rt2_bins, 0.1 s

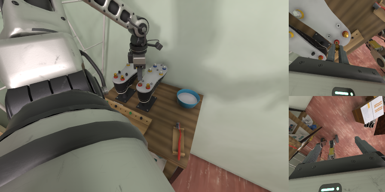R 379 -270 263, 0 0 -100, 0 -100 0, 110. L 312 472 207, 0 0 -100, -48 -88 0, 12. Base. Head 58 44. Camera 83 69 527, 38 61 -69, 85 -53 0

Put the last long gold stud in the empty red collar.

0 128 128 128 128 128 128 0 128 128 123 128 128 128 255 128 128 128 128 128
